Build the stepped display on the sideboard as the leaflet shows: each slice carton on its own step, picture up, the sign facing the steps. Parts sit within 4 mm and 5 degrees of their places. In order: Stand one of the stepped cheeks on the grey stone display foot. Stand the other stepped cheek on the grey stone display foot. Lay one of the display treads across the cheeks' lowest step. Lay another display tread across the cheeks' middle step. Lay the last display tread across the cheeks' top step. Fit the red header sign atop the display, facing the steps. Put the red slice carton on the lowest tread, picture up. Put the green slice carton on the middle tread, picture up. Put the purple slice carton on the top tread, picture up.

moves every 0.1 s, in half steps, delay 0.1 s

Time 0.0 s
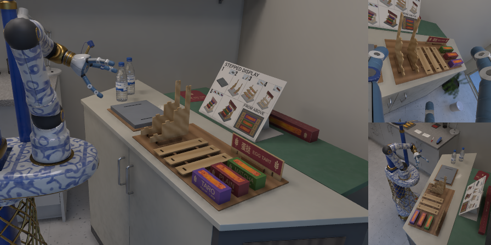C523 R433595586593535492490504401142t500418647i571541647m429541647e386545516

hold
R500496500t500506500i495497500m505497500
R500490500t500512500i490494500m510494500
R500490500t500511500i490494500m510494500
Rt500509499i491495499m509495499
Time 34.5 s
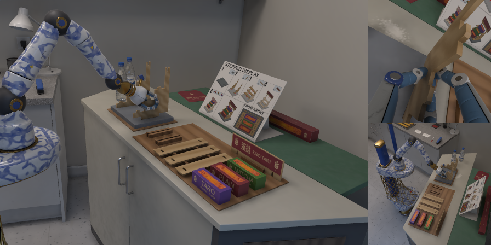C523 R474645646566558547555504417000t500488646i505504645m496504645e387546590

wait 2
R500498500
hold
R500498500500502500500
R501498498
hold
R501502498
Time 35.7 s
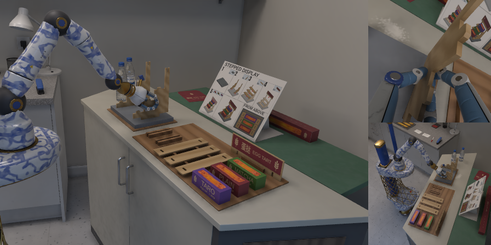C523 R474646646567558546555504416000t500488646i505504645m496504645e387546591

R500508500
R498510499
R501510498
R500508500
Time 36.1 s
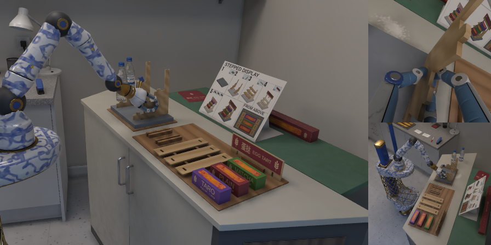C523 R474648645567559546554504416000t500488646i505504645m496504645e387547592

R500506500
R498506499
hold
hold
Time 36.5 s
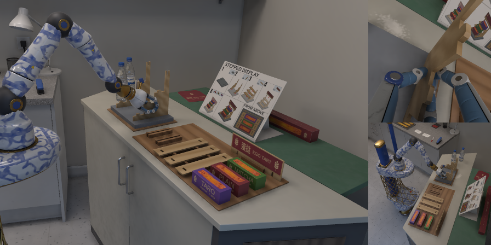C523 R474649645567558546554504416001t500488646i506504645m496504645e388548592

Rt500519489i478487482m522486482
Rt500505498i494496497m506496497
R501504498t500499500i501500500m499500500
Rt500499500i501501500m499500500
Rt500499499i501501499m499501499
Rt500499499i501501499m498501499
Rt500493500i507504500m492504500
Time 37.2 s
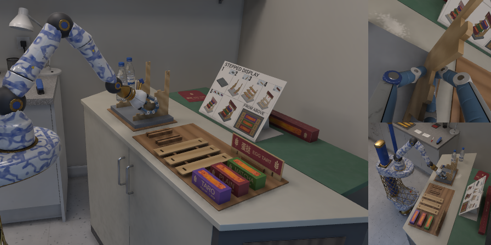C523 R474650645567558546554504416006t500485646i508506646m494506646e388548592

Rt500487500i511506501m487506501
R500498500t500489500i511505501
Rt500496501m492504501
Rt500501500
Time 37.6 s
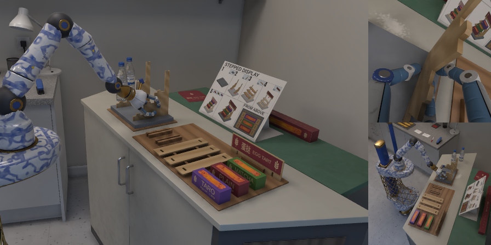C523 R474650645567558546554504416027t500475646i516510646m484510646e388548592

Ri502501500
Rm499500500
hold
R501500498
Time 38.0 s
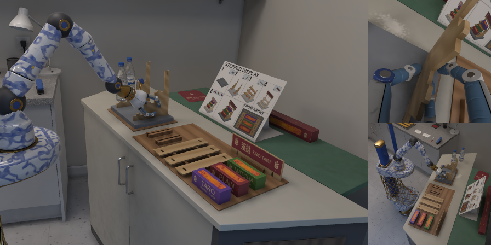C523 R474650645567558546554504416031t500476646i520512646m480512647e388548592

hold
hold
hold
hold
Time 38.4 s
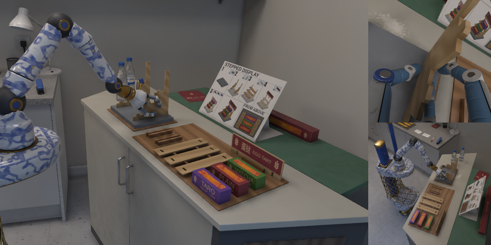C523 R474650645567558546555504416032t500476646i521512646m480512647e388548592

hold
hold
hold
hold
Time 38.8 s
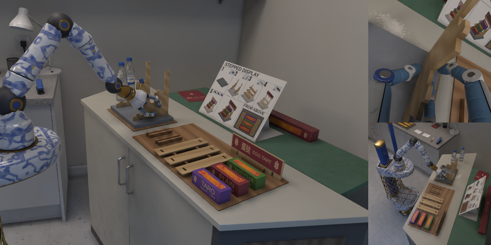C523 R474650645567558546554504416032t500476646i521512646m480512647e388548592

R494486494t500495501i505503501m495503500
R485470489t500489501i510506501m490505500
R472454483t500485501i514508501m486508500
R467446477t500484500i515509500m485508500
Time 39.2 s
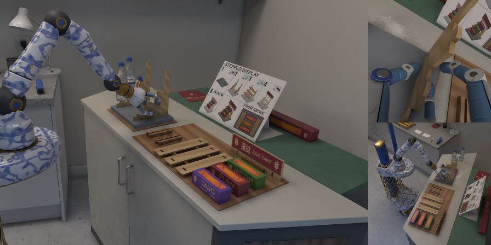C523 R472646643567558546554504416045t500469647i526515647m474515647e387546590

R469448472496500505500
R476454463491500510500
R480454448485502516500
R483452432481502521500m499501500
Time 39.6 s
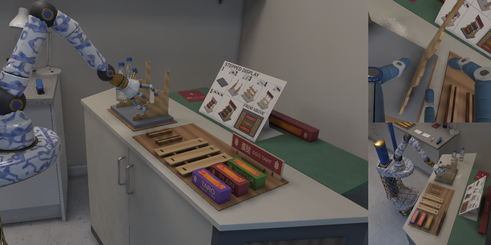C523 R466636638565562545555503416072t500456647i538522647m462522647e378538581

R485452418477504522500
R488454409474504523500
R491460407473504525500
R496464403473502525500
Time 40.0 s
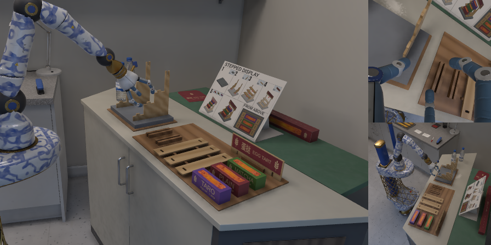C523 R462626619554578531552497415074t500455647i539523647m461522647e372531566

R502472404475500526500
R506480412480500525500
R508488433485500521500
R506494454491500516500
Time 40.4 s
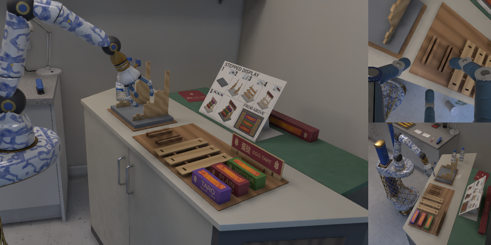C523 R462622602541589519553493416074t500455647i539523647m461522647e370530559

R505498476495500509500
R503500490
hold
hold
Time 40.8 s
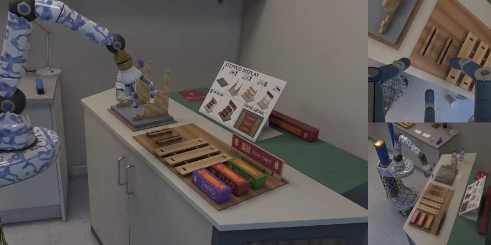C523 R463621596535592515554494416074t500455647i539523647m461522647e371530558

hold
B505497500
B513491500
B522485500
B529481500
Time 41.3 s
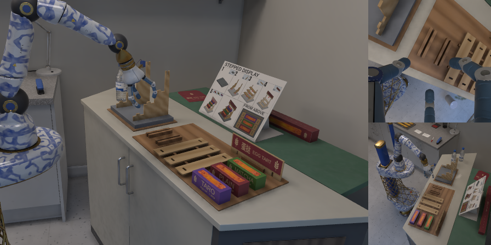C523 R465620596535592515554493416074t500455647i539523647m461522647e374530558

B536477500
B540474500
B541473500
B541472500
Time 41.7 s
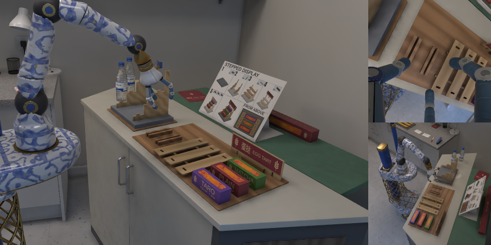C523 R485621596535593515554494416074t500455647i539523647m461522647e391530559

B538475501
B533478501
B526483500
B518488500
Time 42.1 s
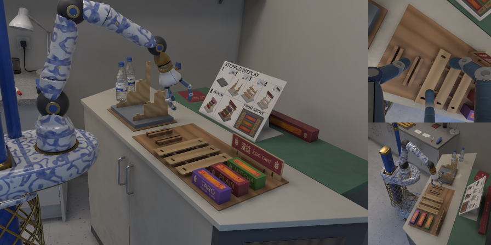C523 R503621597535593515554494416074t500455647i539523647m461522647e410530559

hold
hold
hold
hold
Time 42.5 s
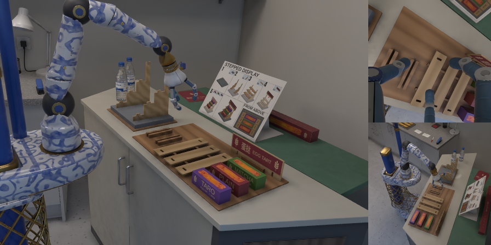C523 R506621597535592515554494416074t500455647i539523647m461522647e416530559

hold
hold
R502510488498500506500
R508526475497500511500
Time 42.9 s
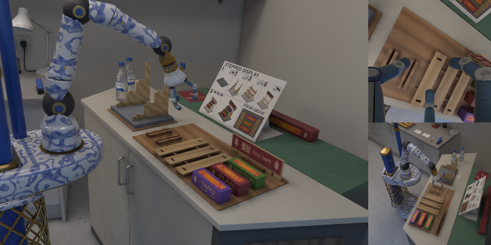C523 R507621597535593515554494416074t500455647i539523647m461522647e415530559

R515544458492498519500
R520554449490498526500
R526566443489500530500
R528570444488500532500
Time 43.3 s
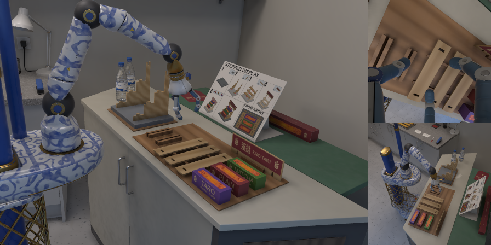C523 R509630588520598510555497417074t500455647i539523647m461522647e424533560

R526570447487500529500
R523568453486500525500
R515562471491500516500
R505554489496500507500
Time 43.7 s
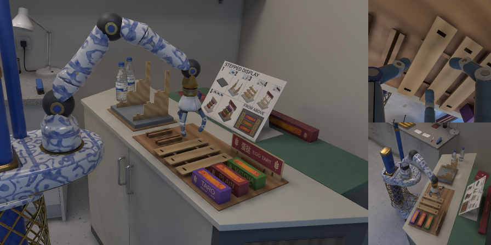C523 R514645577499600501556501417074t500455647i539523647m461522647e442543562

R501544498
R500534500
R500520500
hold
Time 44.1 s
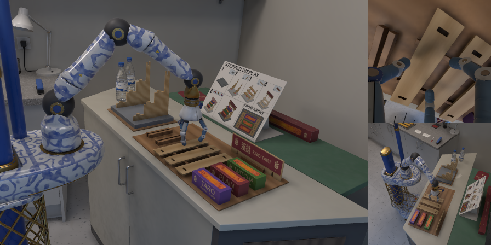C523 R514654576498600500556501417074t500455647i539523647m461522647e448547563

hold
hold
Rt500485500
hold
hold
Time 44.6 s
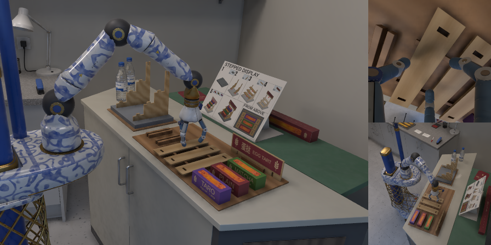C523 R514654577498600500556501417075t500453647i539523647m461522647e448547563

hold
hold
hold
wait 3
R490504493
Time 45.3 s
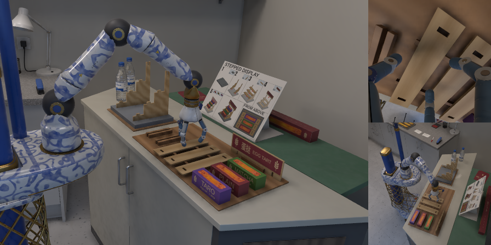C523 R514654577498600500556501417084t500441647i539523647m461522647e448547563

R479510485
R476518482
R479524485
R488526490
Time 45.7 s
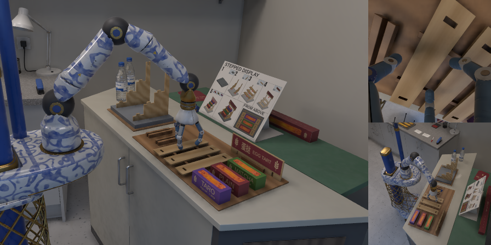C523 R510657574498600500556501417084t500440647i539523647m461522647e447546562

R493524496
R498516499
hold
R500500500
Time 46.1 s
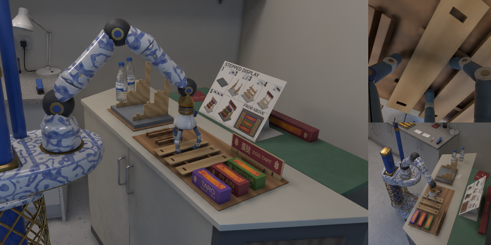C523 R509661573498600500556501417084t500440647i539523647m461522647e448547562

hold
Rt500513500i492495500m508495500
Rt500515500
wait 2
Rt500506499i496497499m503498499
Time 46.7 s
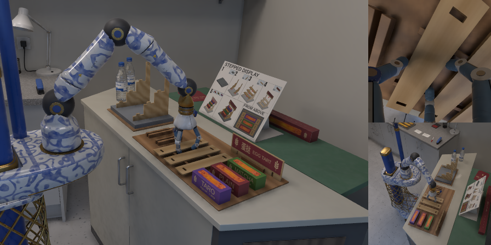C523 R509661573498600500556501417066t500452647i533519647m468519647e448547562

Rt500509499i495496499m504497499
Rt500511498i494494498m504496498
Rt500512497i494493498m504494498
Rt500513497i494492498m504492498
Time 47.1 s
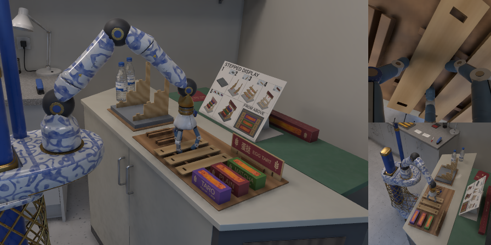C523 R509661573498600500556501417063t500454647i531519647m469520646e448547562

Rt500514498i494491498m504491499
hold
hold
R498480499
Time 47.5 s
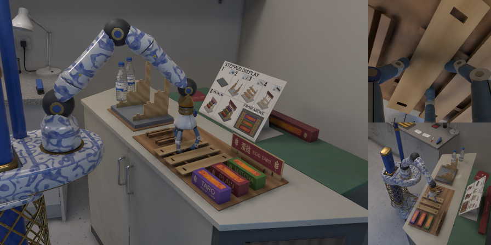C523 R509661573498600500556501417063t500454646i530519647m469519647e448547562

R494456505500496500500
R478436518500484500500
R460426536502472501500
R448422549501464502500
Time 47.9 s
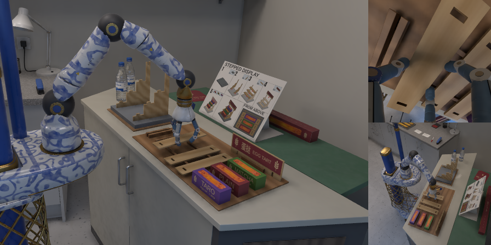C523 R506652575498600500562501421063t500454646i530519647m469519647e443543562

R441422555501460502500
R438426561503460505500
R435430562503460505500
R435432564503460505500
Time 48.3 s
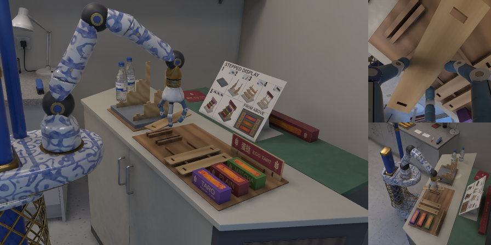C523 R494636587497600501581504441063t500454646i530519647m469519647e430536561

R432436567503460505500
R430444571501460504500
R429454575501460504500
R426468578501460504500
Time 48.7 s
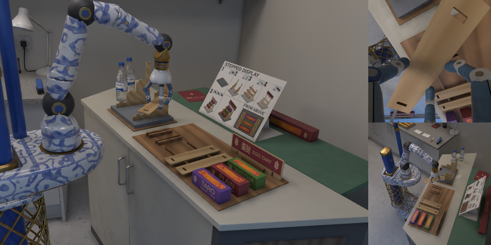C523 R482624598495600501593505464063t500454646i530519647m469519647e418531561

R423480581501460502500
R421492581500460500500
R419502580501460498500
R426516578501462498500
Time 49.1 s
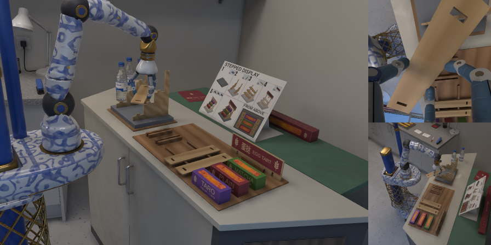C523 R464620616494600499600506495063t500454646i530519647m469519647e412530563

R432528580501462498500
R441540583501460496500
R448548582503460497500
R455554580503462497500e537520543
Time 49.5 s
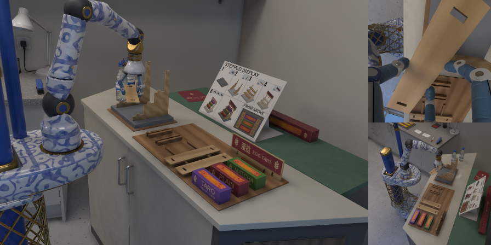C523 R450627633497600498597503524063t500454646i530519647m469519647e413531568

R462560578503462497500
R472558573504466499500
R479556563504470499500
R495546544502480499500
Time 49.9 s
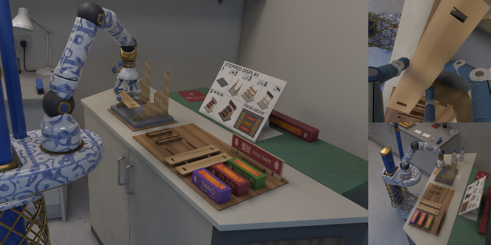C523 R443638647499600498589502546063t500454646i530519647m469519647e421536579

R506538527502488501500
R514528517502494501500
R514524508
R509512505
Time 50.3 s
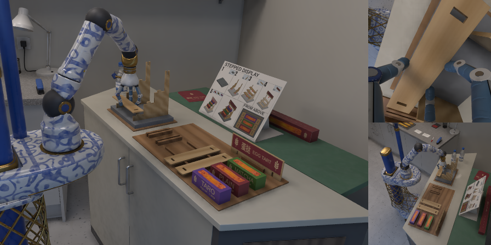C523 R443647654499600499583502556063t500454646i530519647m469519647e426541586

R504504501
hold
hold
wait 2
R502500501
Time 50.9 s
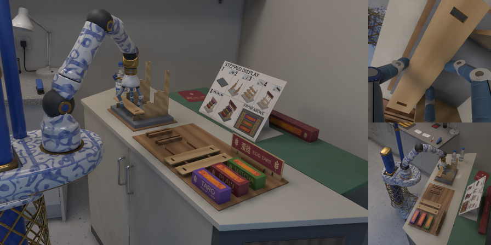C523 R444648654499600499583501556063t500454646i530519647m469519647e427542587

R506504502498500499500
R505506504
R503508503
R502508501
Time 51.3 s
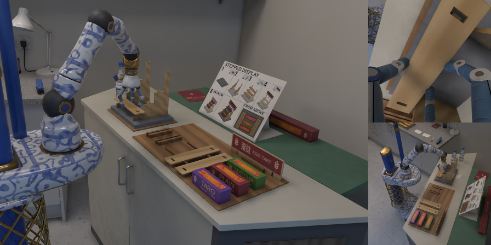C523 R445649655499600498583502556063t500454646i530519647m469519647e428543588

R500508500
R500506500
R501504498
R501504498
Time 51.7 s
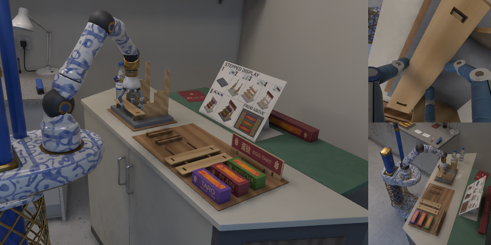C523 R445650655499600498583501556063t500454646i530519647m469519647e428544589

R500508500
R500508500
R500508500
hold
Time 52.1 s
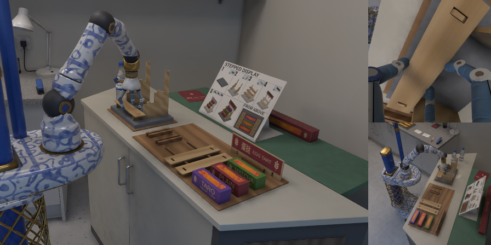C523 R445652655499600498583502556063t500454646i530519647m469519647e429544589

R500502500
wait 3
Rt500488500i509505500m492504500
Rt500474498i514508500m487508500
Rt500472497i514508500m486508500
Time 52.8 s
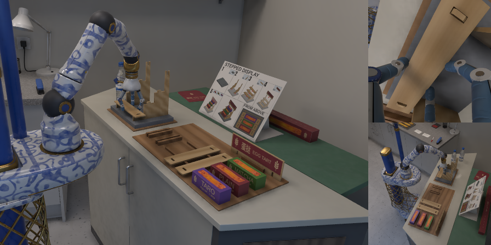C523 R445652655499600498583501556064t500453647i531519647m468519647e429544590

Rt500482497i509505499m492505499
Rt500503501i500499500m500499500
Rt500511502i496497500m504497500
Rt500511502
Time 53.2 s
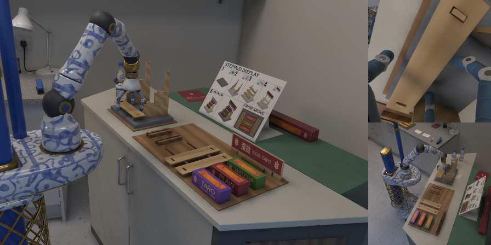C523 R445652655499600498583502556097t500431645i543526646m457525647e429545590

Rt500507501i497498500m503498500
hold
Ri499499500
hold
hold
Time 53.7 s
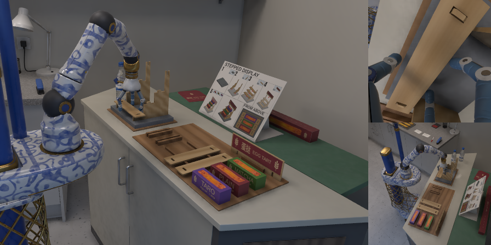C523 R445652655499600498583501556085t500440647i539523647m461523647e429544590

R502480501
R504458501500502500500
R508434488500512500500
R516420469500522500500
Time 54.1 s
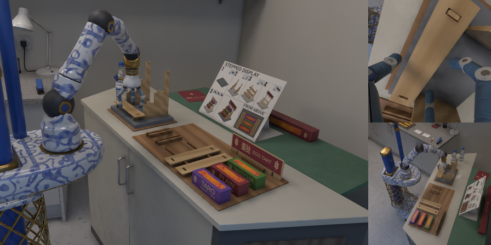C523 R446647655499600499584501555084t500440647i539523647m461523647e428543588

R524414449501530498500
R532420435501534496500
R542432425500536494500
R550446419500536494500
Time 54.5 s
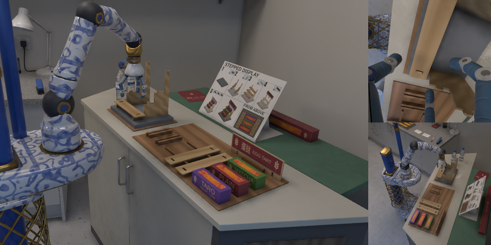C523 R451630644501600500594499535084t500440647i539523647m461523647e421536577

R559466416500536494500
R564480413500536494500
R568496414497536495500
R570506415497536495500
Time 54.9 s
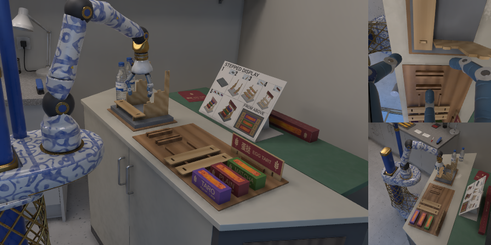C523 R464623627506600500599494509084t500440647i539523647m461523647e414531567

R571514417497536495500
R570518415497536495500
R571522417499536498500
R572524420500536500500
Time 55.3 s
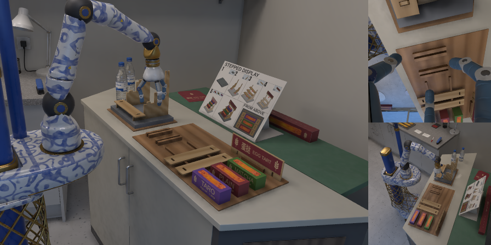C523 R479627610508600497598491483084t500440647i539523647m461523647e415531564

R574526420499536502500
R572526420501536502500
R574526420501536502500
R572526420503534505500
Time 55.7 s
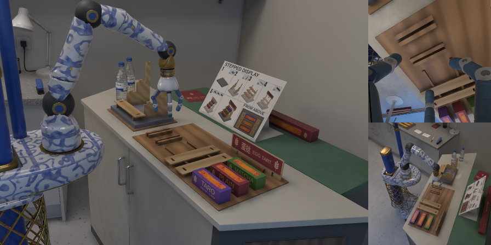C523 R494632593505600496590494458084t500440647i539523647m461523647e424533563

R574528420503534505500e562526483
R574528420503536503500
R572528420503536503500
R572530421503536503500
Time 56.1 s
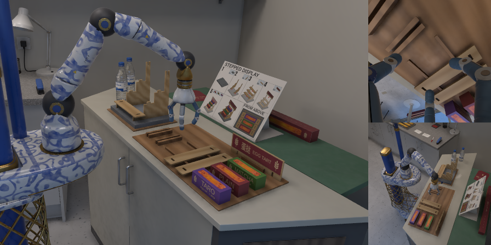C523 R510638577500600497577498436084t500440647i539523647m461523647e437539561

R569532425504534501500
R563534429502532501500
R547542449501524498500
R527548473501514498500
